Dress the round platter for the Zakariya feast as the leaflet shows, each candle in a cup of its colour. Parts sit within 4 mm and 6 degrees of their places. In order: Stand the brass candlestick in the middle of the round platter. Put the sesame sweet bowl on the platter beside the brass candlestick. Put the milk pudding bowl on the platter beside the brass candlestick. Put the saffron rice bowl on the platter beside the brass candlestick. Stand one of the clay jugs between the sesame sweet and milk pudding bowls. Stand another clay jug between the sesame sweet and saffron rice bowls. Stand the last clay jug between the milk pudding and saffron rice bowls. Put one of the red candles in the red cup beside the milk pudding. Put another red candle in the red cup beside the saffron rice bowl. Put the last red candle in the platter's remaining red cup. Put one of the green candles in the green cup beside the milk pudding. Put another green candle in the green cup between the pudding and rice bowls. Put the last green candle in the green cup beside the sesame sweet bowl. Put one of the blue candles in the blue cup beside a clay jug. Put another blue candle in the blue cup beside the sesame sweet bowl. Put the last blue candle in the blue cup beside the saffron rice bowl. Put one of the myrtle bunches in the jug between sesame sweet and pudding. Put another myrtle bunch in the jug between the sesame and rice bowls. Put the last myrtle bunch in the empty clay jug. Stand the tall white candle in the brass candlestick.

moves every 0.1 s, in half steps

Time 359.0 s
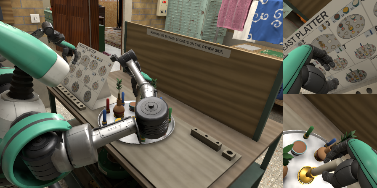C527 R505612476499600501565500576016t515530624i524560625m506560626r490543556l478542551e515582377 L405603541499600499433498425025t515473624i523433626m507433625r490460566l478461560e325597490

Rt500499500i500502500m500502500
Rt500498500i500502500m500503500
R500496500t500498500i500503500m500503500
R500484500500502500500t500494500i500508500m500508500r500498503l500499503
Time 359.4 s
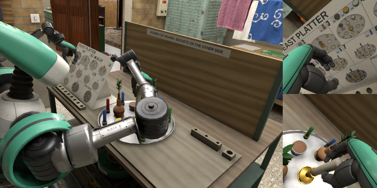C527 R505612476499600501565500576021t515528624i524563625m506563626r490543556l478542551e515582377 L405603541499600499433498425025t515473624i523433626m507433625r490460566l478461560e325597490

R498468500t500496500r500497504
R498454498r500498506l501498506
R498446498l501499504
R500442500502498498500r500500503l500500503
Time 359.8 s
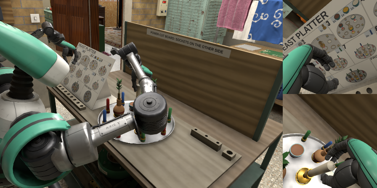C527 R505603476499600501565500576031t515524624i524570625m506570626r490540562l478540556e513578378 L405603541499600499433498425025t515473624i523433626m507433625r490460566l478461560e325597490

R500444498505496497500r500500502l500500502
R502442488505494497500r500500502
R504444474505494497500r500500502l501500502
R509450449507492495500r500500502
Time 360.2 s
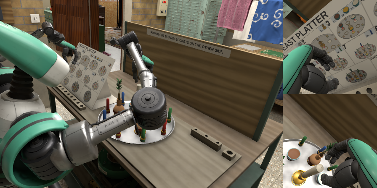C527 R505591474501600504562496578032t515524624i524570625m506570626r490540564l478540558e512574375 L405603541499600499433498425025t515473624i523433626m507433625r490460566l478461560e325597490

R513460421509490495500r500500502l501500501
R518470404511488494500l500499501
R519476398512486492500
R518478395513484492500
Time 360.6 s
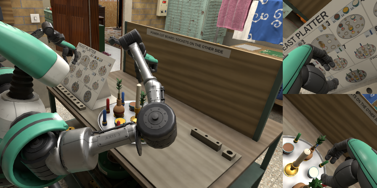C527 R509583455506599513555486582032t515524624i524570625m506570626r490540566l478539560e517576356 L405603541499600499433498425025t515473624i523433626m507433625r490460566l478461560e325597490

R518478395513482492500
R520480396512482492500
R519480398512484492500
R519480398511486494500
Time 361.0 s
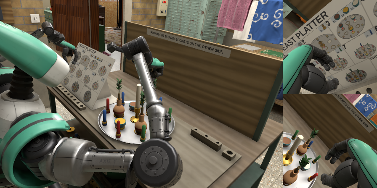C527 R513579433511597524543474586032t515524624i524570625m506570626r490540566l478539560e516584331 L405603541499600499433498425025t515473624i523433626m507433625r490460566l478461560e325597490

R519480398509488495500
R518482406507490495500
R514486417507492497500
R510492439504494499500
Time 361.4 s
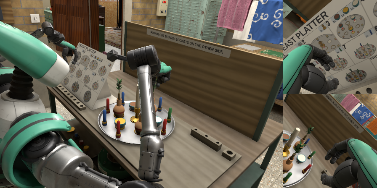C527 R516575415513594530536467587032t515524624i524570625m506570626r490540566l478539560e507590310 L405603541499600499433498425025t515473624i523433626m507433625r490460566l478461560e325597490

R509498461
R505502483
hold
hold
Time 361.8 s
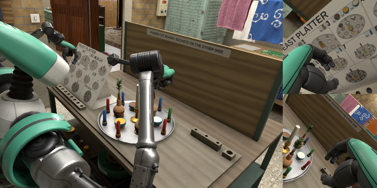C527 R518575408512594532534466588032t515524624i524570625m506570626r490540566l478539560e504592306 L405603541499600499433498425025t515473624i523433626m507433625r490460566l478461560e325597490

R500498500
hold
hold
hold
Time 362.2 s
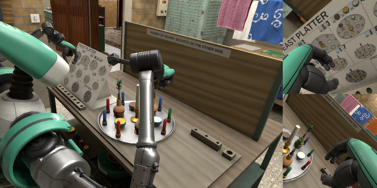C527 R518575408512594532534466588032t515524624i524570625m506570626r490540566l478539560e504592306 L405603541499600499433498425025t515473624i523433626m507433625r490460566l478461560e325597490

hold
hold
hold
hold
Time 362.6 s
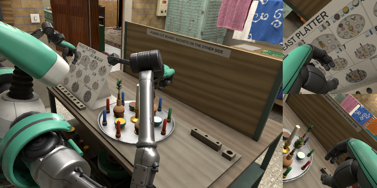C527 R518575408512594532534466588032t515524624i524570625m506570626r490540566l478539560e504592306 L405603541499600499433498425025t515473624i523433626m507433625r490460566l478461560e325597490

done
